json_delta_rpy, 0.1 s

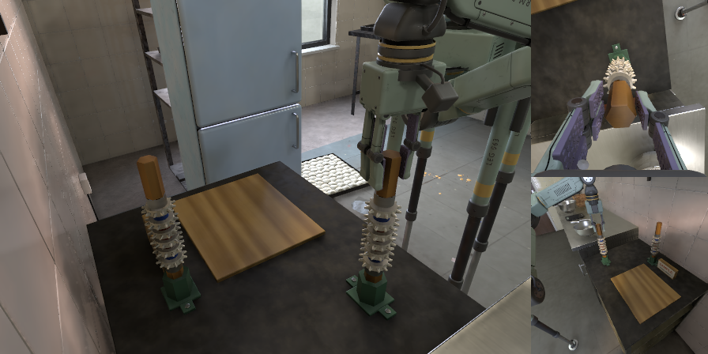R 684 138 270, 0 0 -100, -88 47 0, 39. Base. Camera 1101 343 525, -57 -64 -51, -73 69 -5

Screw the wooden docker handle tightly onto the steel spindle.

{"arm": {"rotation": {"roll": 0.0, "pitch": 0.0, "yaw": 9.0}}}
